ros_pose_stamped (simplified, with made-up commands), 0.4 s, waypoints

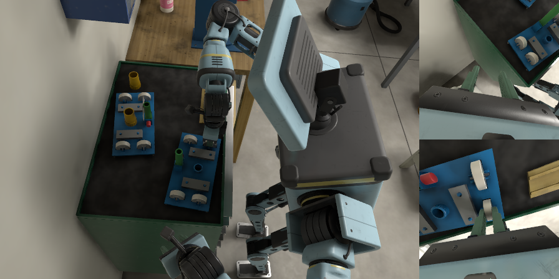R 333 -108 46, 1 -1 -100, -13 -99 1, 15. L 423 281 124, 35 -44 -83, -79 -61 -1, 44. Base. Camera 381 518 1023, -4 -54 -84, -100 -4 7
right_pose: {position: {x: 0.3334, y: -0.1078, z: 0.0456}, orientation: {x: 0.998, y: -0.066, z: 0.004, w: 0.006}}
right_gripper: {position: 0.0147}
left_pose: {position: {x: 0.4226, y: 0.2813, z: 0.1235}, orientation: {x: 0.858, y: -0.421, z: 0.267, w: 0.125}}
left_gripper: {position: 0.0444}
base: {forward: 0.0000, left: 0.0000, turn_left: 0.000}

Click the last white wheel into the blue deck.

right_pose: {position: {x: 0.3334, y: -0.1078, z: 0.0476}, orientation: {x: 0.998, y: -0.066, z: 0.000, w: 0.006}}
right_gripper: {position: 0.0297}
left_pose: {position: {x: 0.4245, y: 0.2802, z: 0.1236}, orientation: {x: 0.858, y: -0.417, z: 0.274, w: 0.121}}
base: {forward: 0.0003, left: -0.0002, turn_left: 0.000}
